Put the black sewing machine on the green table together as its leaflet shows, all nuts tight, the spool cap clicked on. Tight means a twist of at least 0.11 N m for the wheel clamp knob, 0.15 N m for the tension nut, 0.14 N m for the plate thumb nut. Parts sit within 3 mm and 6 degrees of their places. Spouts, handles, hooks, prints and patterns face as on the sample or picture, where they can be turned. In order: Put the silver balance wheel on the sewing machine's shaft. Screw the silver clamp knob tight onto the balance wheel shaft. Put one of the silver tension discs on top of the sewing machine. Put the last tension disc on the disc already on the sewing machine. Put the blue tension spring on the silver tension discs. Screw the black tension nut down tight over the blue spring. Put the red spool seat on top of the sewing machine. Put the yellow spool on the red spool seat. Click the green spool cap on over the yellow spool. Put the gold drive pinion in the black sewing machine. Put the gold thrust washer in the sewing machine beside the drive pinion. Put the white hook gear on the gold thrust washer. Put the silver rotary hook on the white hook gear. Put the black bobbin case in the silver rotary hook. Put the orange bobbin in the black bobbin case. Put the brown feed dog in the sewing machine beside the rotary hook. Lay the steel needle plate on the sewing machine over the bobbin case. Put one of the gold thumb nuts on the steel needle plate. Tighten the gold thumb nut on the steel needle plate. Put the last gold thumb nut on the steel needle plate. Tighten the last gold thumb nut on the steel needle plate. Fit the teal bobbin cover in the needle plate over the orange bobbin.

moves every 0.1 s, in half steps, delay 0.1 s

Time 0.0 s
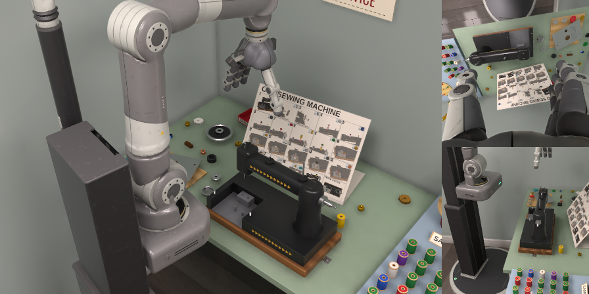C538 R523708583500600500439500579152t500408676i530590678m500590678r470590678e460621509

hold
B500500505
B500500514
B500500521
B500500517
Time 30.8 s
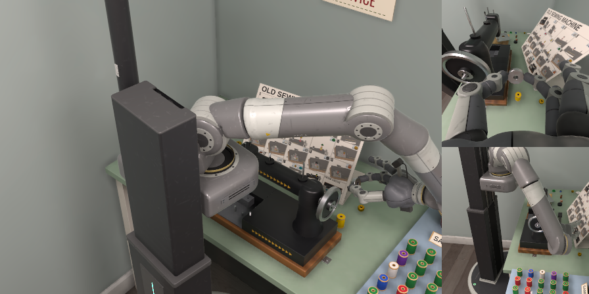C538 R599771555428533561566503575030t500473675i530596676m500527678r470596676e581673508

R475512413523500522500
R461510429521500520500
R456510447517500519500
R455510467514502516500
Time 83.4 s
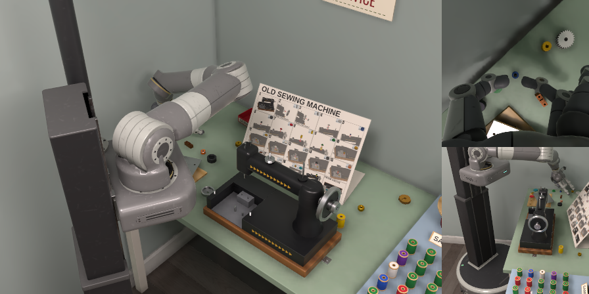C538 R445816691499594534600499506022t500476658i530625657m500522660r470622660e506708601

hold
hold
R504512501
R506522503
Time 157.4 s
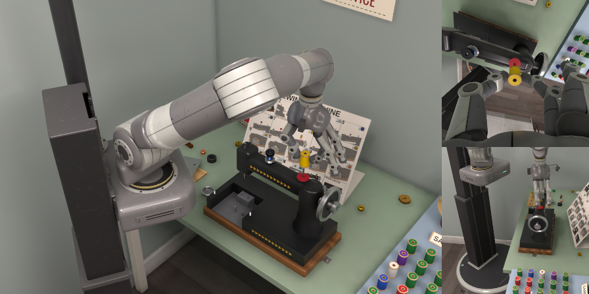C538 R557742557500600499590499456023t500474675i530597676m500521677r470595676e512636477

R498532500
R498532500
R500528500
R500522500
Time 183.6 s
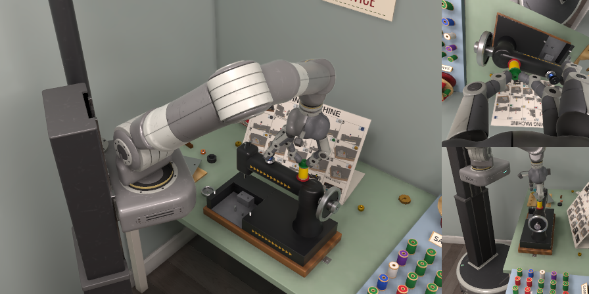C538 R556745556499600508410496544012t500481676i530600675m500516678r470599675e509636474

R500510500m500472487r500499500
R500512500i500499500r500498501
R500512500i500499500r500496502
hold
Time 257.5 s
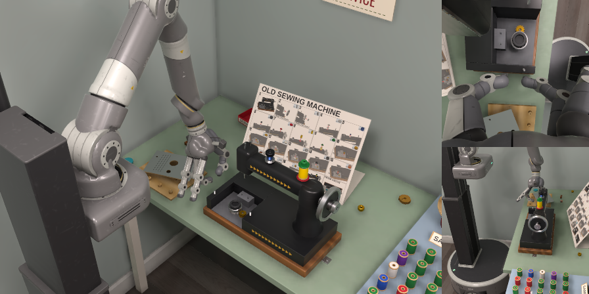C538 R491796597526595480432503427023t500475658i530625657m500522660r470625657e460638580

R491508555512532512500
R491512555513532510500
R493512556513532510500
R493512556513532510500
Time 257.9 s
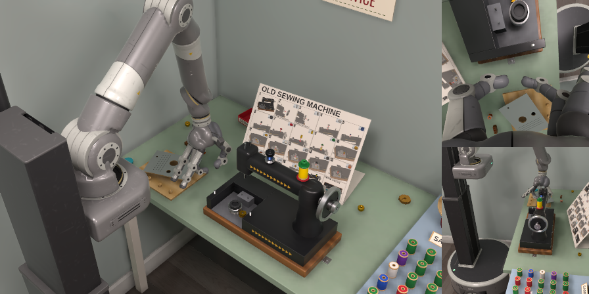C538 R488798610513598484416502447023t500475658i530625657m500522660r470625657e468642579

R493512556515530508500
R493512556515530506500
R493512556515532506500
R493512556517532507500
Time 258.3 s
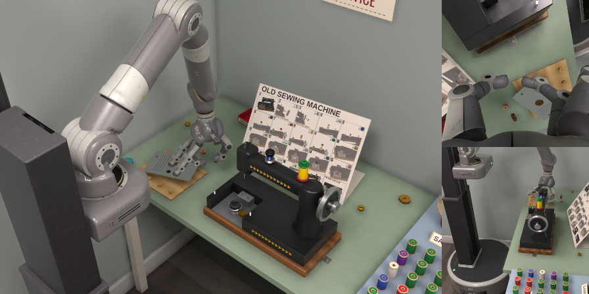C538 R487801623504600492405501469023t500475658i530625657m500522660r470625657e473647579

R493512556517530505500
R491512555516530502500
R489512555516530502500
R492514553518532503500
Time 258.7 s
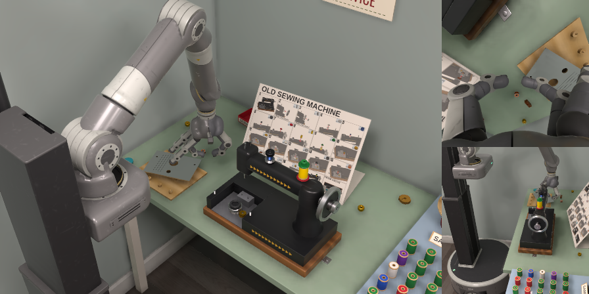C538 R485804636500600503400500493023t500475658i530625657m500522660r470625657e475651581

R492514553518532501500
R489514555518530499500
R487514555516530499500
R490518551517530497500
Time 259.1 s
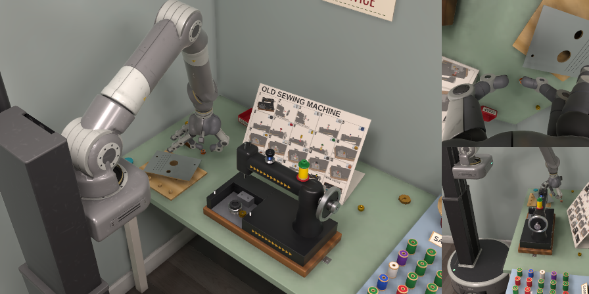C538 R483807648501599516402498518023t500475658i530625657m500522660r470625657e472655586

R491520547517528495500
R490522541515526494500
R490522535511522494500
R492522527509518493500
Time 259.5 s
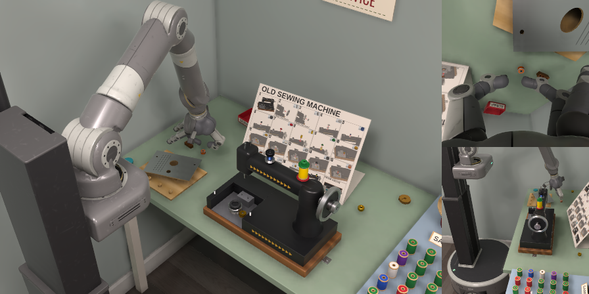C538 R481811659508596526408497539023t500475658i530625657m500522660r470625657e461659595

R491520521509514495500
R494514515507512495500
R498508512505508497500
R497506506502504498500
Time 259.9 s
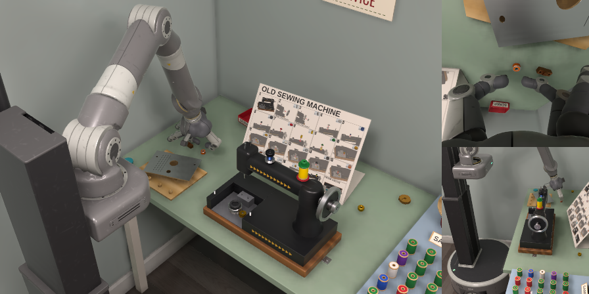C538 R479815665515594531413498550023t500475658i530625657m500522660r470625657e450663601

hold
hold
hold
hold
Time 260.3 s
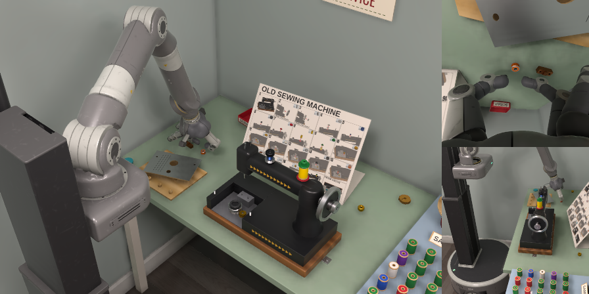C538 R479816666517593531414498552023t500475658i530625657m500522660r470625657e448664602

R500512502
R500524502
R500528502
R500526502
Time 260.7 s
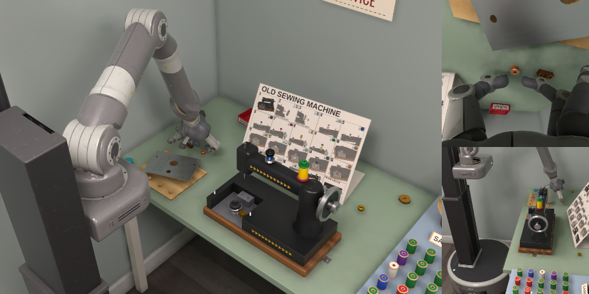C538 R479820666516594531414498552023t500475658i530625657m500522660r470625657e448666603

R500520500
R500514498
hold
hold
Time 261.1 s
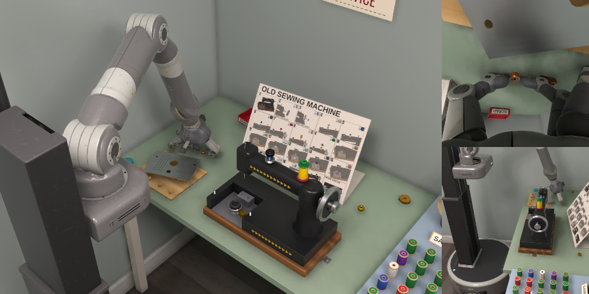C538 R479824666516594531414498551023t500475658i530625657m500522660r470625657e449670605

hold
R500500500
Rt500506500m500496500
Rm500495500
Rt500506500m500495500
Rt500504500m500495500
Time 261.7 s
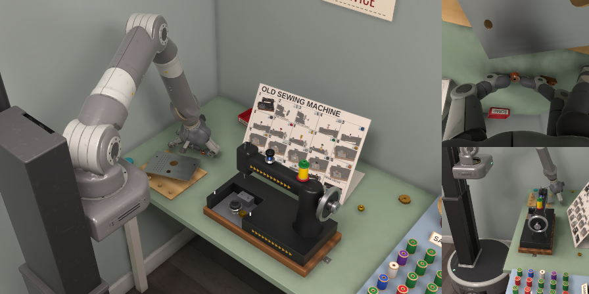C538 R479823666517593531414498552015t500480658i530625657m500518660r470625657e448670605

Rt500499500m500499500
Rt500500499i500498502m500497498r500498502
Rt500500498i500494505m500496497r500494505
Rt500502498i500493506m500496498r500493506
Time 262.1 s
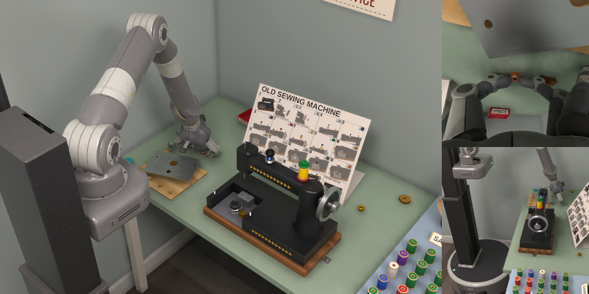C538 R479823666517593531414498552013t500480658i530624658m500516660r470624658e448670605

Ri500493506r500493506
Ri500492506r500492506
Ri500494505r500495504
R500498500
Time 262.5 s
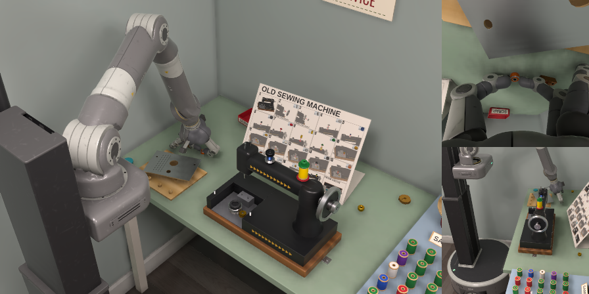C538 R479823666516593532414497551013t500480657i530618663m500516660r470614666e449670604

R500480498500500498500i500495504r500498502
R501460494i500496503r500499500
R502448474500496500500
R504446448500494502500
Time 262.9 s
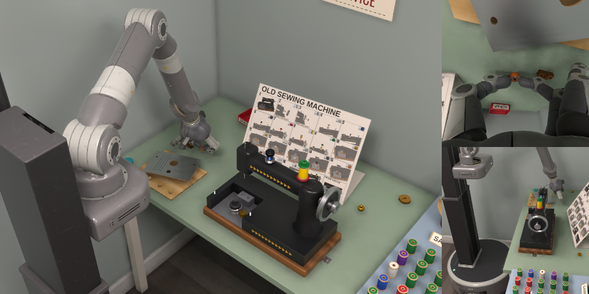C538 R479817665516593532414498551013t500480657i530613667m500516660r470610669e448666603

R506450424499492504500
R506456408497490504500
R508464400498490502500
R504470397498492502500
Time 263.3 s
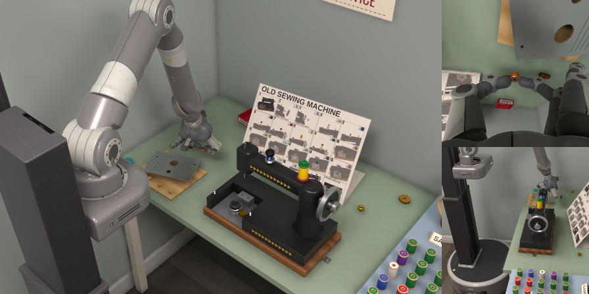C538 R480807647513594532411496545013t500480657i530611668m500516660r470607671e455651594

R504476395498492502500
R508478396498492502500e534462449
R508480396498492500500e532466448
R506480396498492500500e528468450
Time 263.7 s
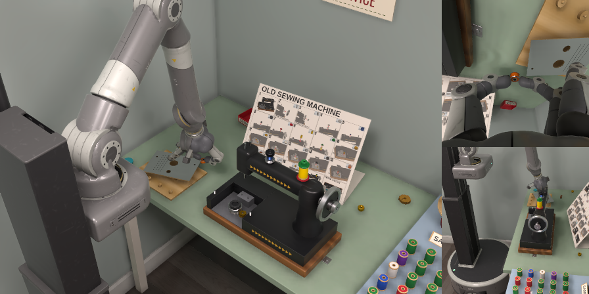C538 R481801624510594532408496540013t500480657i530611668m500516660r470607671e461641583

R508480396498492500500
R514480397498492502500
R526480399498492502500
R539482405500490502500
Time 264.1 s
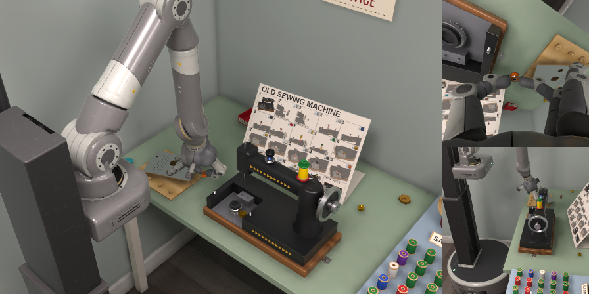C538 R483796600508594532406497534013t500480657i530611668m500516660r470607671e468634571

R553494417502488500500
R564510429502486498500
R563526445502488498500
R557534462502490498500
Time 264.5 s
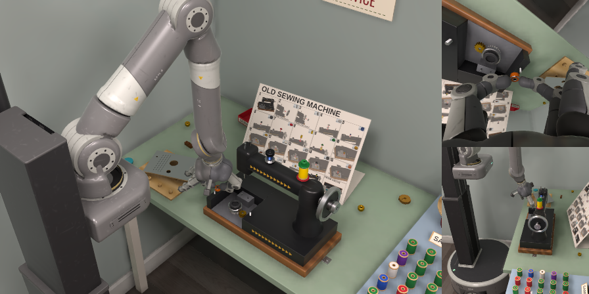C538 R496796583505594534403497524013t500480657i530611668m500516660r470607671e480633555

R548532479500490498500
R540528488500492498500
R531520495500494498500
R521512497500496498500
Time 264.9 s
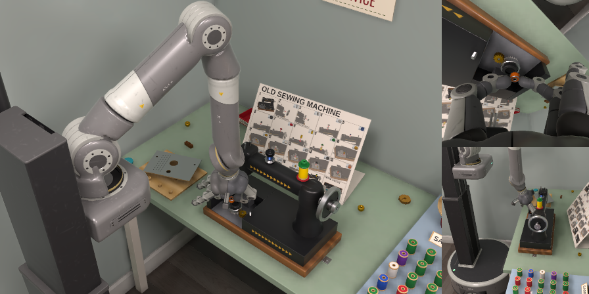C538 R505803578504593535402497517013t500480657i530611668m500516660r470607671e491640549

R510506498
hold
hold
hold
hold
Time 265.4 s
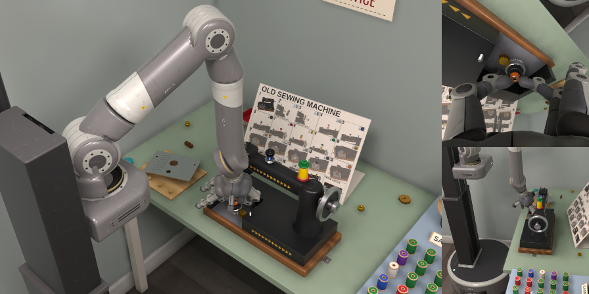C538 R508805578504593535401498516013t500480657i530611668m500516660r470607671e493642548

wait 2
R500502502
R500504502
R499506504
R499508506
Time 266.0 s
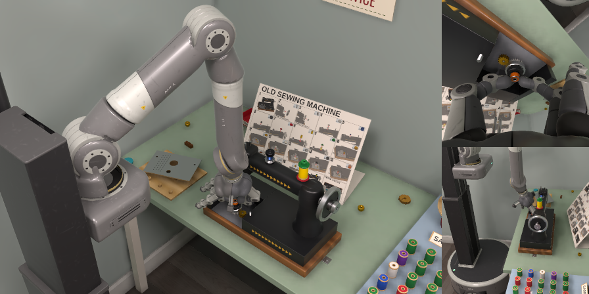C538 R507805578504593535401498516013t500480657i530611668m500516660r470607671e493643549

R499508506
R499506504
R500506502
R500508500
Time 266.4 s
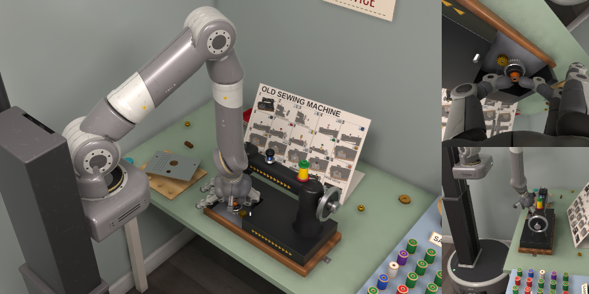C538 R507807579504593535401498516013t500480657i530611668m500516660r470607671e493644550

R500508498
hold
hold
hold
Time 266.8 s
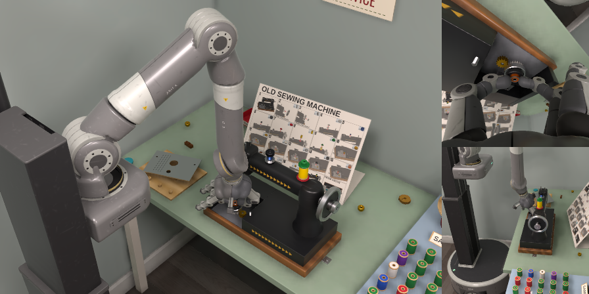C538 R507808579504593535401498516013t500480657i530611668m500516660r470607671e494645551

hold
Rt500502500r500506496
Rt500501500i500501499m500498500r500503498
Rt500499500i500501500m500501500r500499500
Rt500498500i500501500m500502500
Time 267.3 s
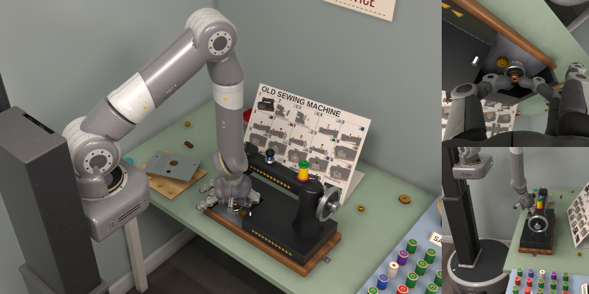C538 R507808579504593535401498516013t500480658i530610669m500516660r470610669e494645551

Rt500497500m500503500r500497502
Rt500497500m500503500r500497502
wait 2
Rt500499500r500499501
Rt500499500
Ri500503498r500503498
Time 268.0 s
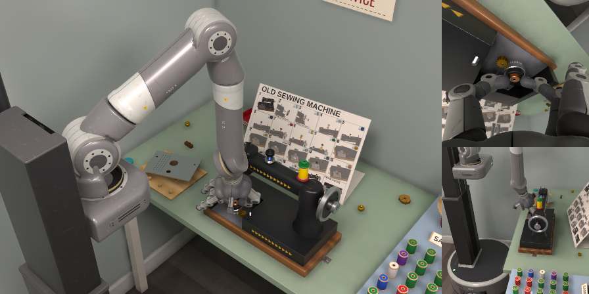C538 R507808579504593535401498516019t500477657i530610669m500520660r470605672e494645551

Rt500500501i500508494m500501500r500511492
Ri500507495r500510493
Rt500499500i500506495m500502500r500512491
R496488499t500489500i500506495m500510500r500510491
